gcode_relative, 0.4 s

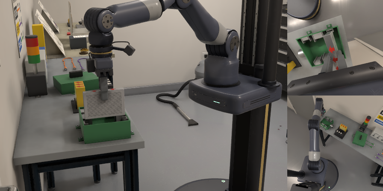R 688 92 141, 0 0 -100, 38 92 0, 16. Base. Camera 1221 1017 493, -56 -76 -32, -80 60 -2

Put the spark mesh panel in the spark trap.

G91 G1 X-1.2 Y-0.2 Z-10.7 A-0.2 B0.2 C0.0 S0.0
